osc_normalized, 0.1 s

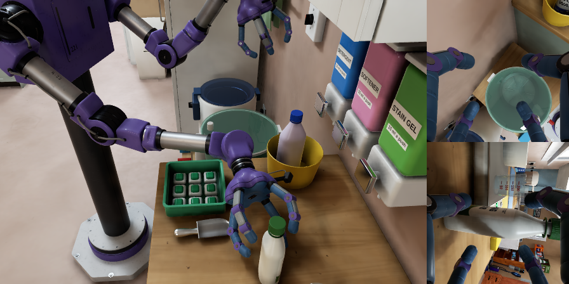R 847 -472 996, 49 -83 -25, -52 -52 68, 110, tips 0 -65 179, 65 0 179, 0 65 179, -65 0 179. L 735 170 1197, 50 -6 -87, 15 -98 16, 100, tips 0 60 179, 59 0 179, 0 -59 179, -59 0 179. Camera 858 -929 1622, -23 75 -62, 96 28 -1

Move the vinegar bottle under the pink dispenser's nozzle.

[0.018, -0.041, -0.012, 0.000, 0.000, 0.000, -0.03, 0.000, 0.010, 0.000, -0.009, 0.000, 0.000, 0.000, -0.009, 0.000, 0.009, 0.000, 0.000, 0.000, 0.000, 0.000, 0.000, 0.000, 0.000, -0.02, 0.000, 0.000, 0.000, 0.000, 0.000, 0.000, 0.000, 0.000, 0.000, 0.000, 0.000, 0.000]
